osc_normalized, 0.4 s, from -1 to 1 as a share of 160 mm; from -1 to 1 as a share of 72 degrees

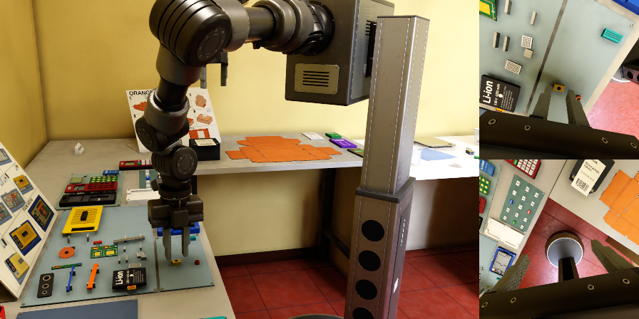R 525 -43 335, 0 0 -100, 0 -100 0, 110. L 189 551 33, 0 0 -100, -57 -82 0, 27. Base. Camera -372 1175 476, 52 -81 -27, -84 -54 2

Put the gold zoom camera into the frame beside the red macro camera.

[0.000, 0.000, 0.000, 0.000, 0.000, 0.000, -1.00, 0.001, -0.003, -0.080, 0.000, 0.000, 0.000, 0.51, 0.000, 0.000, 0.000]
